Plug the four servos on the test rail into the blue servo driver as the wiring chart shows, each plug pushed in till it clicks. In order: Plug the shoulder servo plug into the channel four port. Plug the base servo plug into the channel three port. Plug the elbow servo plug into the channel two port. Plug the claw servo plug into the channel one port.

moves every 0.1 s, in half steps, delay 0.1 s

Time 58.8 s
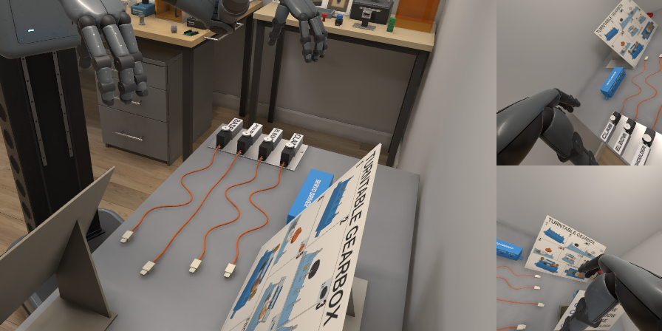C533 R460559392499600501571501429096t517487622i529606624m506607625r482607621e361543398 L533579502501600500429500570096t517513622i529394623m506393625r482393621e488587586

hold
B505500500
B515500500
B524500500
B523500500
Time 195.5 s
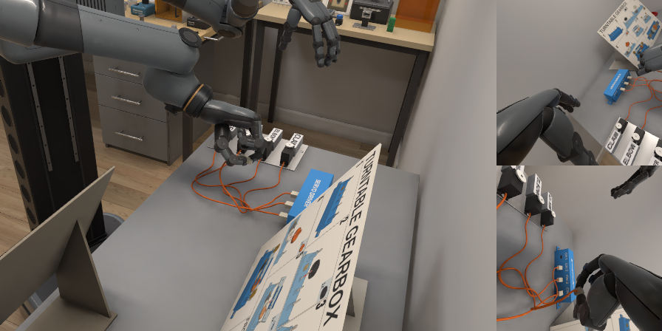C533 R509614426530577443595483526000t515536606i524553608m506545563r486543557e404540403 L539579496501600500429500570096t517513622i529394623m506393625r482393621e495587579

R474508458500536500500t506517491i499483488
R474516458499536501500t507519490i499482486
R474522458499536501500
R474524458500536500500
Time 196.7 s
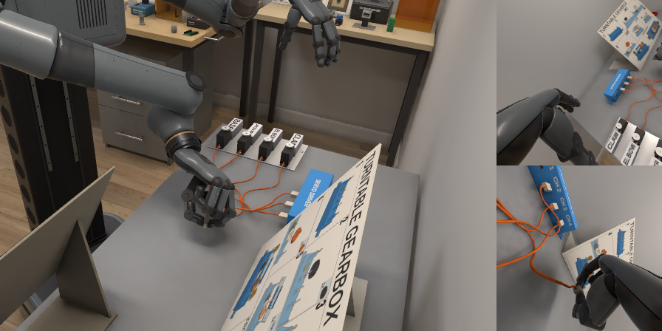C533 R492634399490576436585473455000t516535607i524553609m506545563r486543556e411549407 L539579496501600500429500570096t517513622i529394623m506393625r482393621e495587580

R492526483499512493500e521498516
Rt504509496i499491494e510498507
hold
hold
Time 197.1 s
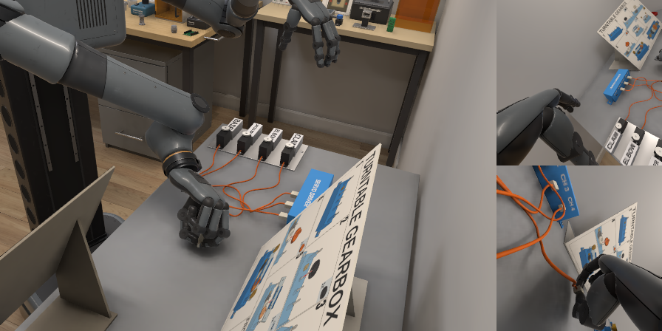C533 R491637397490576436582470451000t516535607i524553609m506545563r486543557e413549409 L539579496501600500429500570096t517513622i529394623m506393625r482393621e495587580

hold
R500502500
R500506500e507496504
R499510499e508494506
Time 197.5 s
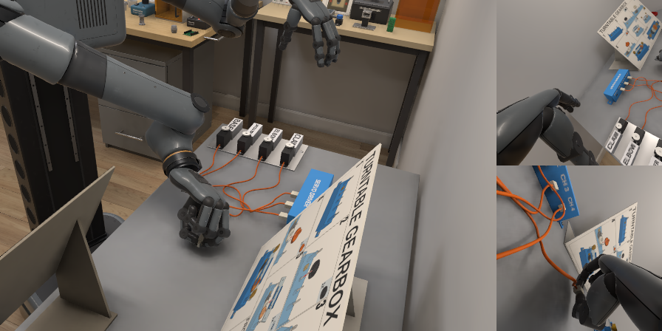C533 R491638397489576436582470451000t517535607i524553609m506545563r486543557e414548410 L539579496501600500429500570096t517513622i529394623m506393625r482393621e495588579

R500510500e510494507
R499508501e511492509
R499508501e512492510
R500506500e510494507
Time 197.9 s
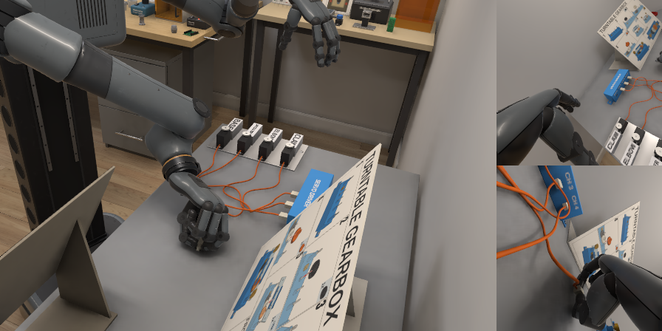C533 R491640397490576436582470451000t517535607i524553609m506545563r486543557e416547412 L539579496501600500429500570096t517513622i529394623m506393625r482393621e495587579

R501506501e510496507
R500506500e507498507
R500506500e506500503
R500500500t504511495i499489492e500500500
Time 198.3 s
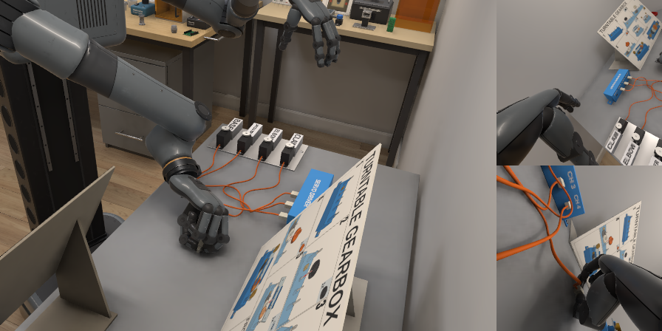C533 R491641397490576436582470451000t517535607i524553609m506545563r486543557e418547413 L539579497501600500429500570096t517513622i529394623m506393625r482393621e495587579

Rt504512495i499488492
hold
hold
hold
hold
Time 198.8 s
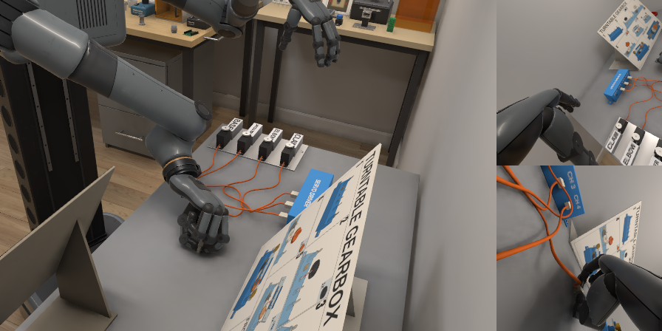C533 R491641397490576436582470451000t516535607i524553609m506545563r486543557e418547413 L539579496501600500429500570096t517513622i529394623m506393625r482393621e495587579

R499498501t503509496i499491494
Rt501503499i500497498
R496498501t500499500i500501500
R493498501t500499500i500501500
R493498501t500498500i500502500
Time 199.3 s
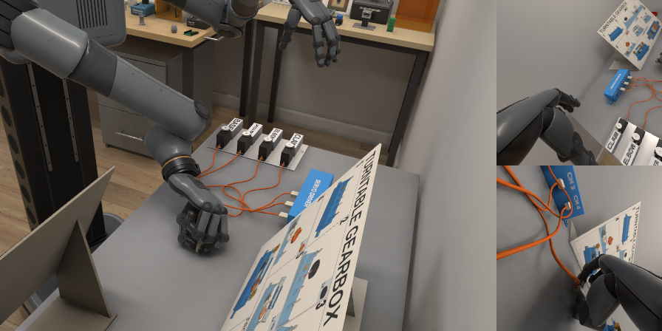C533 R490640397490576436582470451000t516533607i525555609m506545563r486543557e417546413 L539579496501600500429500570096t517513622i529394623m506393625r482393621e495587579

R491498503t500498500i500502500
R491498503t501494500i501508500m500499502r500499502
R493498501t501490501i501512500m500499506r500499505
R494496500t501493501i501509500m500498507r500498506
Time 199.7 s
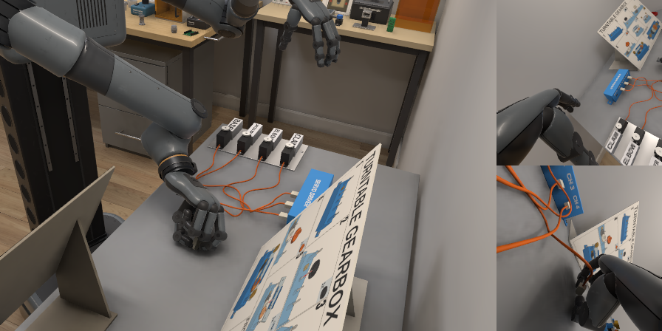C533 R488640397490576436582470451010t517527607i525563609m506544566r487542559e417545412 L539579496501600500429500570096t517513622i529394623m506393625r482393621e495587579

R497494500t500498500m500499507r500499506
R503490500504500507500m500500505r500499505
R507482499507500516500
R510480499505500517500m500501502r500500502
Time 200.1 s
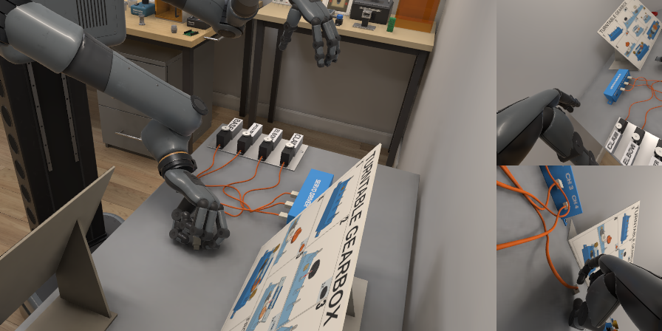C533 R489637397484577438584478450013t517525608i526567609m506544574r487540566e416543412 L539579496501600500429500570096t517513622i529394623m506393625r482393621e495587579

R510482502505500514500
R507490502m500500501
hold
R500500500500500500500
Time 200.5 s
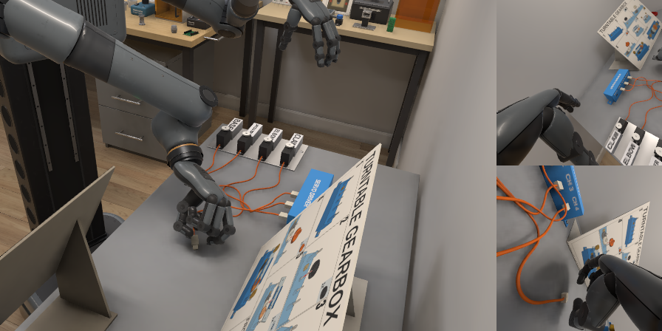C533 R490635397480577440585483450013t517525607i526567609m506544575r487540567e417542412 L539579496501600500429500570096t517513622i529394623m506393625r482393621e495587579

hold
hold
hold
hold
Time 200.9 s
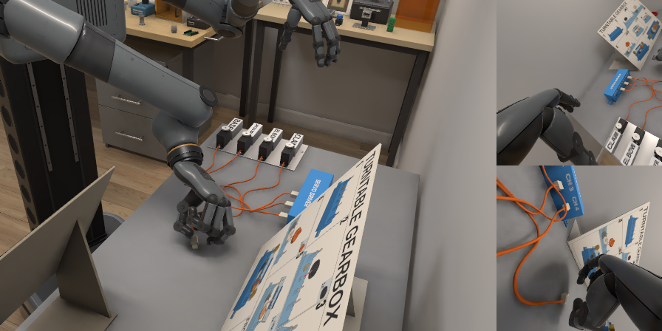C533 R490635398480577440585483450013t517525607i526567609m506544575r487540567e417542412 L539579496501600500429500570096t517513622i529394623m506393625r482393621e495587579

hold
hold
hold
hold
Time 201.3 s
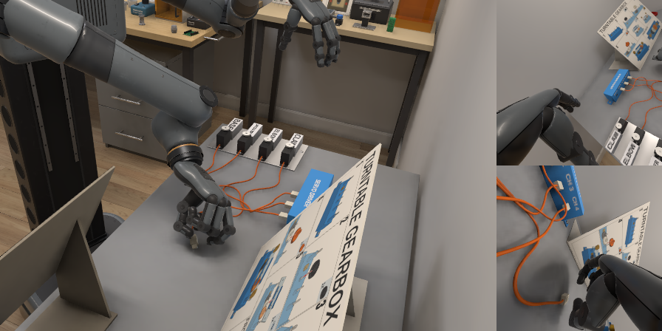C533 R490635398480577440585483450013t517525607i526567609m506544575r487540567e417542412 L539579496501600500429500570096t517513622i529394623m506393625r482393621e495587579

hold
hold
hold
hold
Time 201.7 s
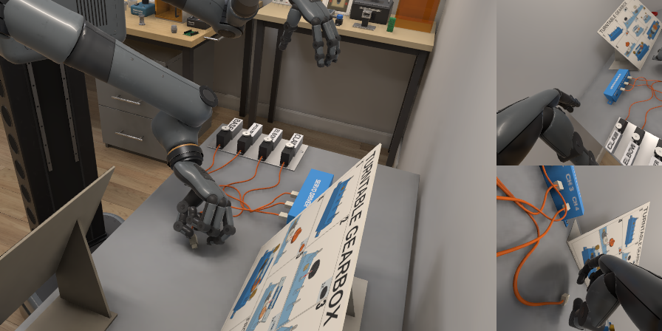C533 R490635398480577440585483450013t517525607i526567609m506544575r487540567e417542412 L539579496501600500429500570096t517513622i529394623m506393625r482393621e495587579

hold
hold
R499500501501496499500t501501500i500498499
R497500503503490497500t501505499i500495498m500500498r500500499
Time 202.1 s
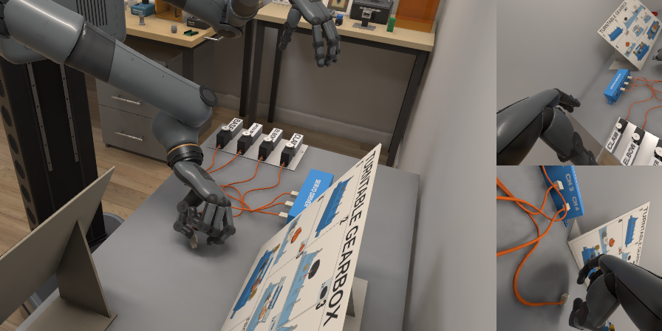C533 R490635398481578440585483451013t517525608i526567609m506544575r487540567e416541412 L539579496501600500429500570096t517513622i529394623m506393625r482393621e495587579

R494500503504484496500t501502499i500498499m500500499r500499500
R494500505507478496500t501505498i500496498m500500498r500500498
R491502505510472493500t499499501i500502501m500500501r500500501
R491502508512468492500
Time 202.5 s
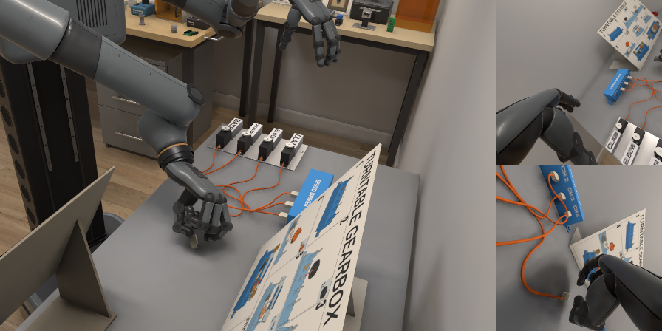C533 R489636399494581442592481464007t518530606i525563607m506544573r487540566e411538408 L539579496501600500429500570096t517513622i529394623m506393625r482393621e495587579

R491502508512466492500t499498501
R490502507512466492500
R490502507512470492500
R491502505509474495500
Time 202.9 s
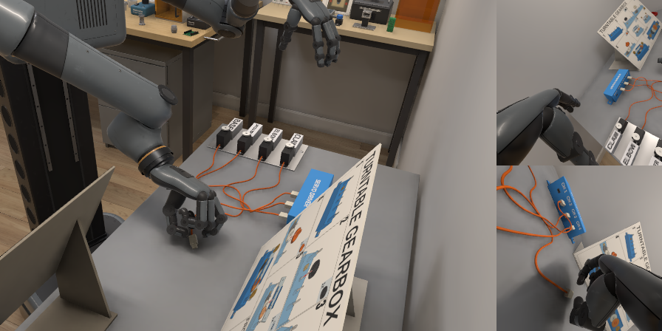C533 R488636401514586451597478488010t517528607i526565609m506544575r487540567e402535402 L539579496501600500429500570096t517513622i529394623m506393625r482393621e495587579

R494502503506482497500
R499500501503490497500
R499500501503496497500
R499500501501498499500
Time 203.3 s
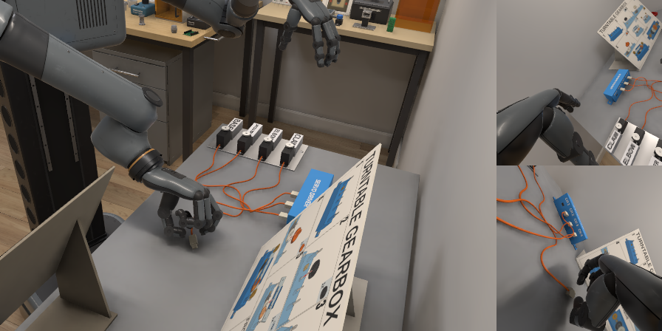C533 R487637402519587454597476494010t517528607i526565609m506544575r487540567e398534401 L539579496501600500429500570096t517513622i529394623m506393625r482393621e495587579

R500500500501498499500
R500500500
R500500500500498500500
hold
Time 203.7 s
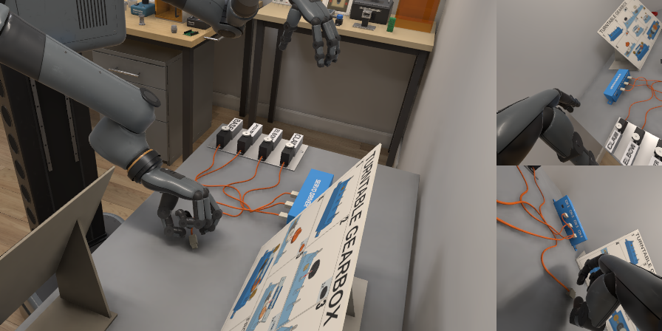C533 R487637402520587455597476496010t517528607i526565609m506544575r487540567e398535400 L539579496501600500429500570096t517513622i529394623m506393625r482393621e495587579

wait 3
R499502501
R500506503
R501508504e496514496
R503508503e489524491
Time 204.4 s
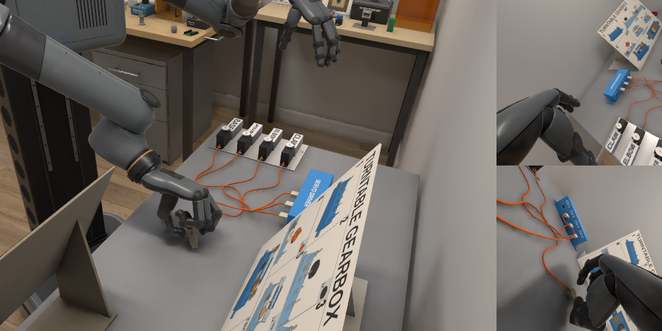C533 R487638402520587454597476496010t517528607i526565609m506544575r487540567e397536400 L539579497501600500429500570096t517513622i529394623m506393625r482393621e495587579

R501508501501500499500e479532487
R499508501e471542483
R499508501e462556480
R500508500e454568483 Le500502500
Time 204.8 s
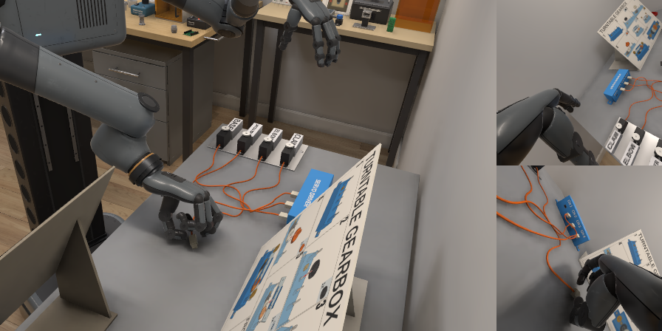C533 R488639403520587455597476496010t517528607i526565609m506544575r487540567e391545397 L539579496501600500429500570096t517513622i529394623m506393625r482393621e495587579

R500506500e449576487
R500506500e446582493
R500506500e446592501
R501506499e447598511
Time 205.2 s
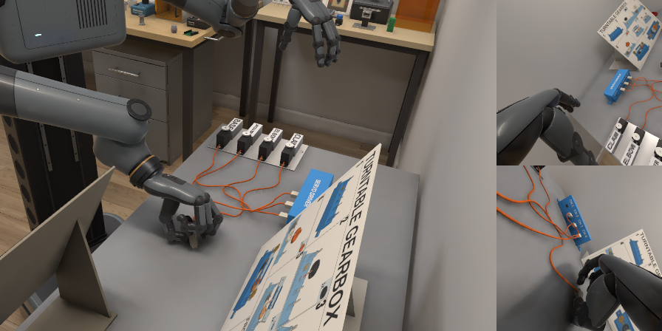C533 R488641403520587455597476495010t517528607i526565609m506544575r487540567e381563395 L539579496501600500429500570096t517513622i529394623m506393625r482393621e495587579

R499506496500500500500e457582516
R500500500e506488497
R500498500t501498501
hold
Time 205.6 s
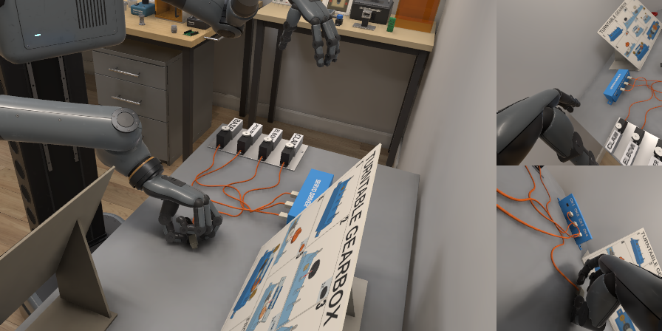C533 R488641403519587455597476496010t517528607i526565609m506544575r487540567e378566395 L539579496501600500429500570096t517513622i529394623m506393625r482393621e495587579

Rt500499500
hold
hold
R500500497t500502500i500498500
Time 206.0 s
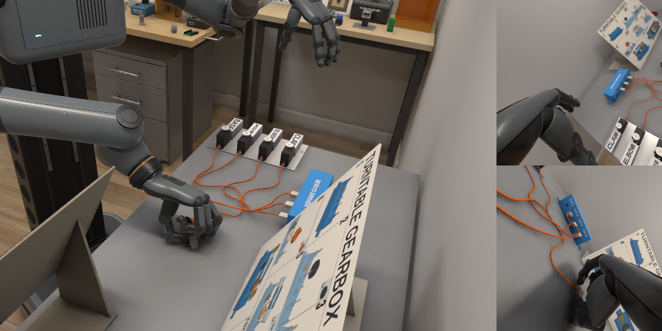C533 R487641403519587455597476495011t517527607i526565609m506544575r487540567e378566395 L539579496501600500429500570096t517513622i529394623m506393625r482393621e495587579

Rt500504500i499495500
R500500500
Rt500503500i499495500
Ri499495500
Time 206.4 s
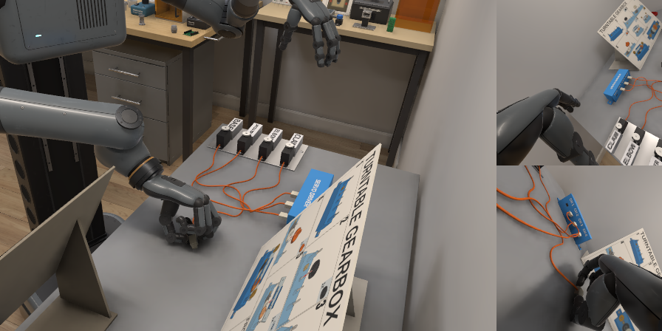C533 R487641402519587455597476495005t517531607i525561609m506544575r487540567e378566395 L539579496501600500429500570096t517513622i529394623m506393625r482393621e495587579

Ri499495500
Ri500497498
Rt501509496i499491494m500500498r500500497
Rt503517491i499485489m500500497
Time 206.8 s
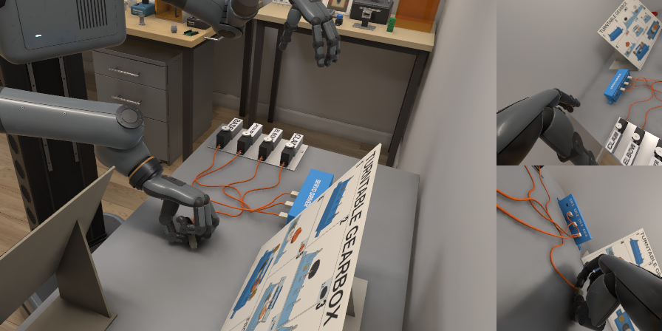C533 R487641403519587455597476495003t517531607i525557609m506544575r487540567e378566395 L539579496501600500429500570096t517513622i529394623m506393625r482393621e495587579

Rt504518490i499484488m500500497r500500497
Rt504519491i499481488m500500497r500500497
Rm500500497r500500497
Rm500500497r500500497
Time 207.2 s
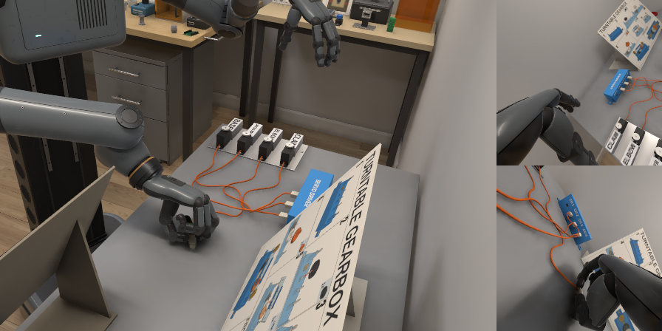C533 R487641403519587455597476495000t517533607i525556609m506544570r487540562e378566395 L539579496501600500429500570096t517513622i529394623m506393625r482393621e495587579

Rt504519490m500500497r500500497
R499498501497502503500
R497498500496504507500i499481486m500500497r500501497
R497496503493508510500
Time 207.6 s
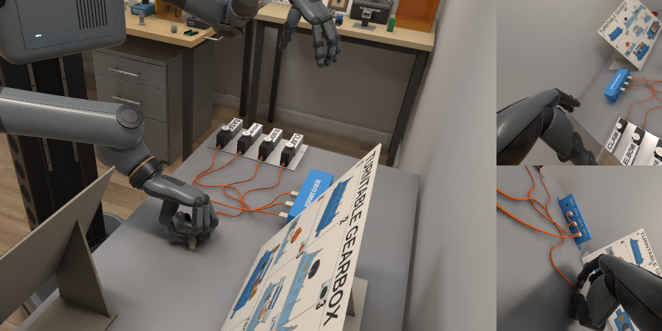C533 R487641403517587453597478494000t517533607i525556609m506544567r487541559e379566396 L539579496501600500429500570096t517513622i529394623m506393625r482393621e495587579

R497496503490510515500
R494496503487514521500m500501498r500501499
R494494503485516522500
R493496504484518521500
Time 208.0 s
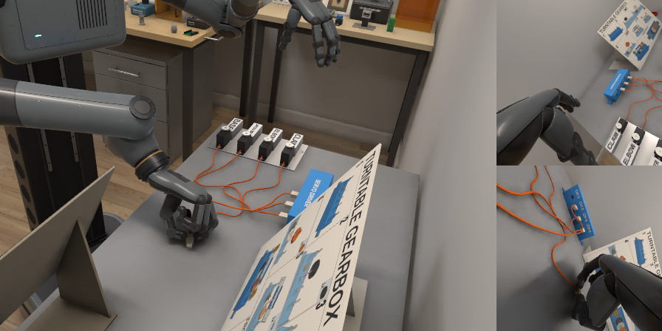C533 R485640403500583445599490486001t517533607i525556609m506545564r487542557e386565397 L539579496501600500429500570096t517513622i529394623m506393625r482393621e495587579

R493500504484522518500e550492516
R490504504487522512500e550482516
R491502503490518507500e543480514
R494502503493512504500e529486511
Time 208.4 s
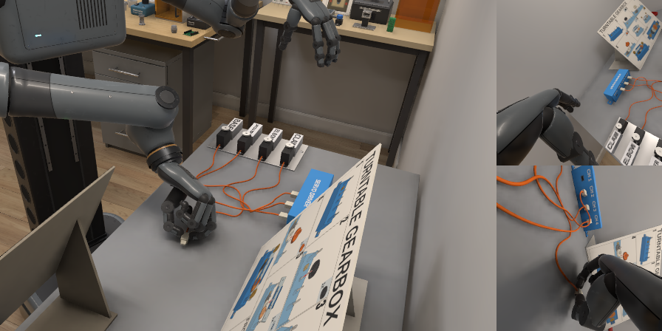C533 R483640403485577438596498474001t517533607i525556609m506545564r487542557e396562400 L539579496501600500429500570096t517513622i529394623m506393625r482393621e495587579

R497502503496508501500e521488508
hold
R499500499499504501500e511488503
R499500499e508492503
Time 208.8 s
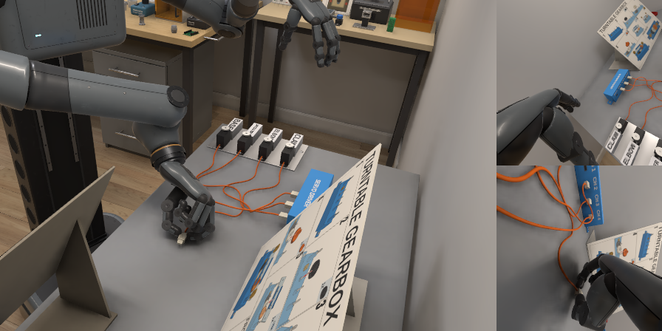C533 R482640403481575437595498469001t517533607i525556609m506545564r487542557e400560402 L539579496501600500429500570096t517513622i529394623m506393625r482393621e495587579

Re504496502
hold
hold
Rt503515493i499485490r500501500
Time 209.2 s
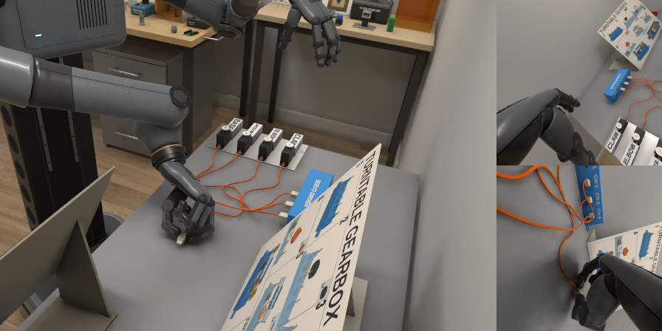C533 R482640403480575437595498468001t517533607i525556609m506545564r487542557e400559402 L539579496501600500429500570096t517513622i529394623m506393625r482393621e495587579

Rt501505498i500495497r500501500
Rt500499500i500501500r500499500
Rt500498500r500499500
Rt500498500i500502500
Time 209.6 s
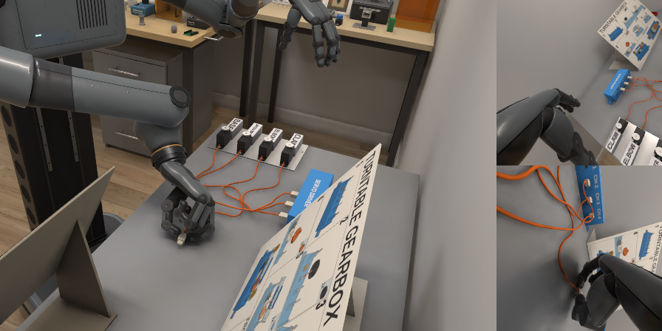C533 R482640403480575437595498468003t516531607i525558610m506545564r487542557e400559402 L539579496501600500429500570096t517513622i529394623m506393625r482393621e495587579

Rt500498500i500502500
Rt501495500i501507500m500500502r500500502
Rt501496500i501505499m500499505r500499505
Rt501499500m500498507r500499505
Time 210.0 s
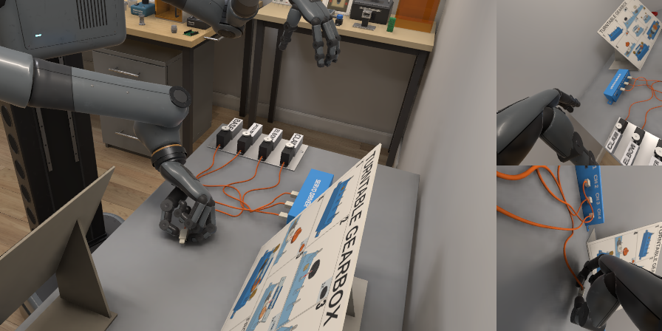C533 R482640403480575437595498468010t517527607i525563609m506544566r487541559e400559402 L539579496501600500429500570096t517513622i529394623m506393625r482393621e495587579

Rt500502501m500499507r500499506
Rm500500506r500499505
Rt500501500
Rr500500502
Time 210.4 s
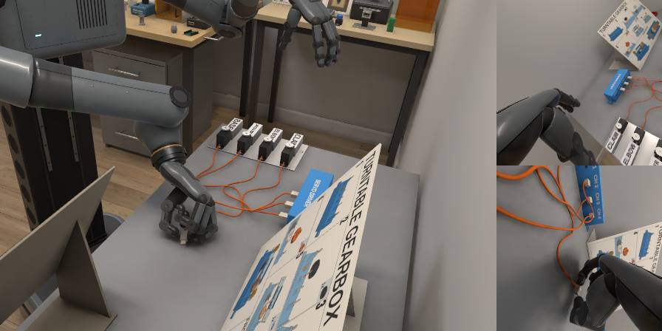C533 R482640403480575437595498468008t517529608i525564609m506543574r487540566e400559402 L539579496501600500429500570096t517513622i529394623m506393625r482393621e495587579

hold
hold
hold
hold
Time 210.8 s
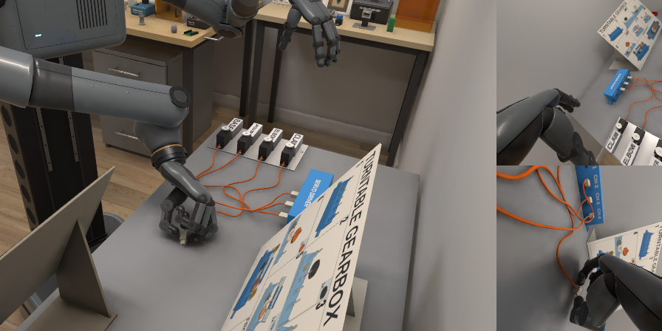C533 R482640403480575437595498468008t517529607i525564609m506544574r487540566e400559402 L539579496501600500429500570096t517513622i529394623m506393625r482393621e495587579

hold
hold
hold
hold
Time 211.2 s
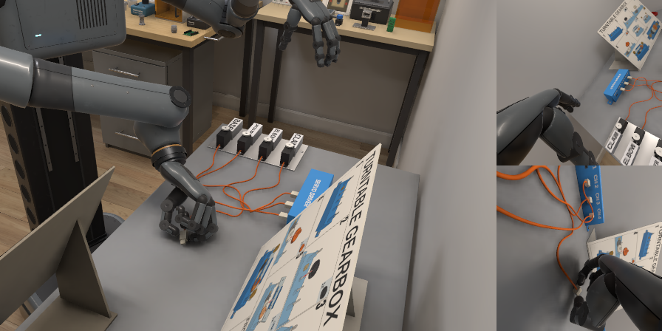C533 R482640403480575437595498468008t517529607i525564609m506544574r487540566e400559402 L539579496501600500429500570096t517513622i529394623m506393625r482393621e495587579

R500500500501500499500
R499498501505498490500
R499496501508494482500
R499496501511492476500
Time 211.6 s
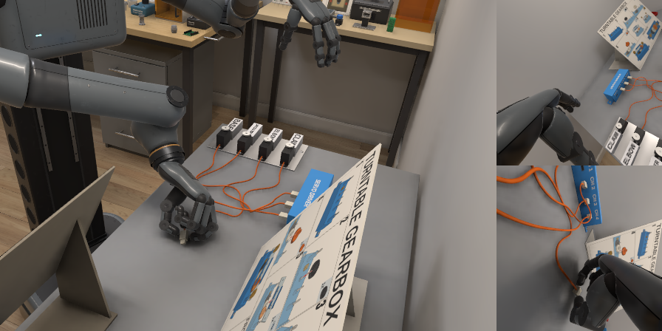C533 R483640404489579440595491470008t517529607i525564609m506544574r487540566e397559400 L539579496501600500429500570096t517513622i529394623m506393625r482393621e495587579

R497496503514492474500
R497498503514492474500
R498502504514492474500e492458491
R500504506514494476500e544402509
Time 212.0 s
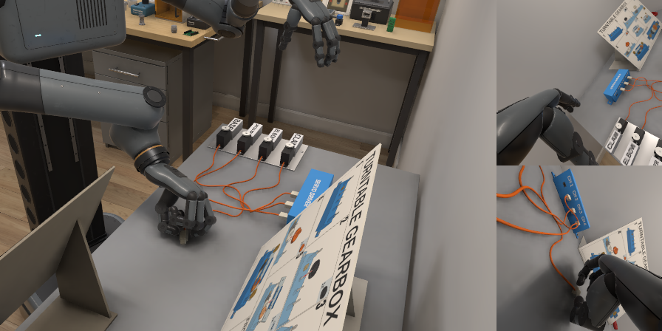C533 R483640404506585447594476474008t517529607i525564609m506544574r487540566e391556397 L539579496501600500429500570096t517513622i529394623m506393625r482393621e495587579

R500504506511494479500e585368538
R500504506509496483500e594382560
R497500497506498489500e584406569
R496500493e549450547
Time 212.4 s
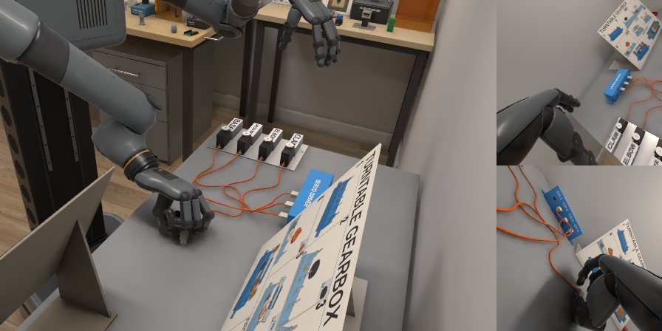C533 R483640406520586453591466476008t516529607i525564609m506544574r487540566e409531408 L539579497501600500429500570096t517513622i529394623m506393625r482393621e495587579

R497500494501502499500e516482518
R499502496t501500501
hold
Rt501499501
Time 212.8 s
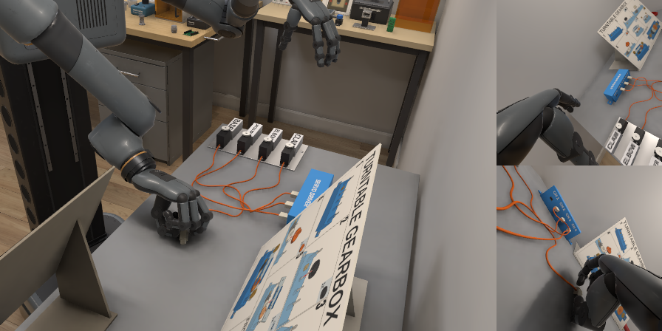C533 R483640405520586454590466475007t517530608i525564609m506544574r487540566e411529410 L539579496501600500429500570096t517513622i529394623m506393625r482393621e495587579

hold
hold
hold
Rt500504500i499495500
hold
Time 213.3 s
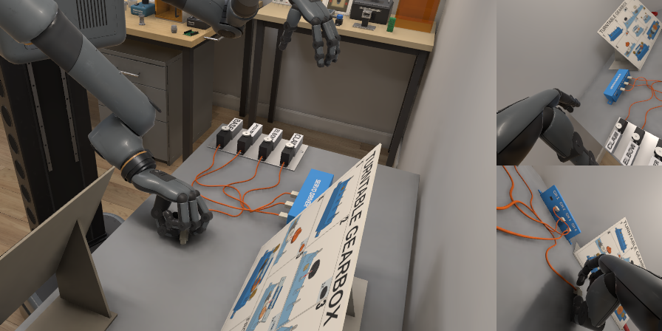C533 R483640405519586454591466475005t517531608i525561609m506544574r487540566e411529410 L539579496501600500429500570096t517513622i529394623m506393625r482393621e495587579

Ri500495500
R501500501t500503500i499495500
Rt500498499i500499500
Rt501506496i499494496m500500499r500500499
